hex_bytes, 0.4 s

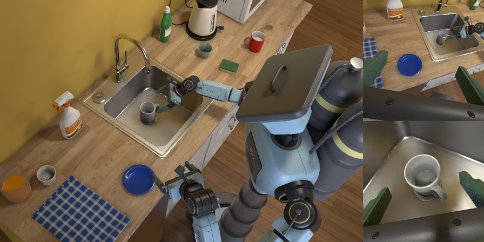R 39 1589 1167, -72 69 -6, -9 0 100, 110. L 81 1169 571, -38 57 73, 89 2 46, 110. Camera 1733, 8 83 55, 100 -10 0

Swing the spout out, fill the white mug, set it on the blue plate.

7D57F48F1800800800003800800800800800800000
